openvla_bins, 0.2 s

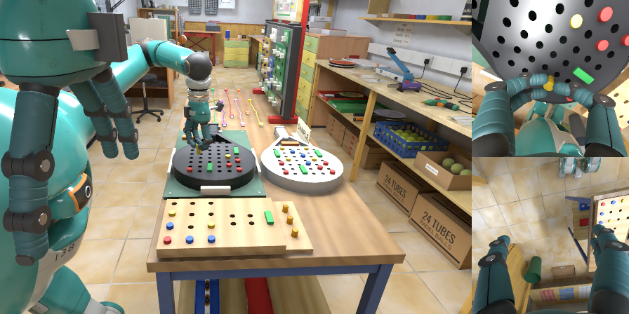R -129 20 256, -4 90 44, 4 -44 90, 126, tips 0 -75 146, 12 74 147, -12 74 147. L -110 -26 875, -5 90 44, 57 38 -72, 6, tips 0 12 129, 12 -11 131, -12 -11 131. Base. Camera 445, 4 -90 -44

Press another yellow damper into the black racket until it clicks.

128 128 128 128 128 128 255 128 128 128 128 128 128 128 128 128 129 131 140 128 128 128 0 128 128 128 128 129 127 128 128 127 128 128 128
